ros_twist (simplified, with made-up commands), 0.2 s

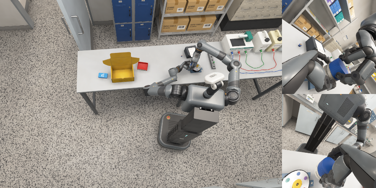R 500 42 1068, 1 0 -100, -96 27 -1, 49, tips 16 13 123, 26 78 125, 6 78 125, -14 43 56. L 501 50 1026, 2 -100 -3, -99 -3 16, 30, tips 15 -15 123, 26 -79 125, 6 -44 68, -13 -40 61. Base. Camera -555 451 2639, 38 3 -93, 17 -98 3

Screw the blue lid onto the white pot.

right_twist: {linear: {x: 0.002, y: 0.000, z: 0.000}, angular: {x: 0.00, y: 0.03, z: -0.96}}
right_gripper: {position: 0.034}
right_thumb: {thumb_x: 0.005, thumb_y: 0.001, thumb_z: -0.001}
right_index: {index_x: 0.000, index_y: 0.000, index_z: 0.000}
right_middle: {middle_x: 0.000, middle_y: 0.000, middle_z: 0.000}
right_ring: {ring_x: 0.000, ring_y: 0.000, ring_z: 0.000}
left_twist: {linear: {x: 0.000, y: 0.000, z: 0.000}, angular: {x: 0.00, y: 0.00, z: 0.00}}
left_gripper: {position: 0.015}
left_thumb: {thumb_x: 0.000, thumb_y: 0.000, thumb_z: 0.000}
left_index: {index_x: 0.000, index_y: 0.000, index_z: 0.000}
left_middle: {middle_x: 0.000, middle_y: 0.000, middle_z: -0.009}
left_ring: {ring_x: 0.000, ring_y: 0.000, ring_z: -0.008}
cmd_vel: {linear: {x: 0.000, y: 0.000}, angular: {z: 0.00}}
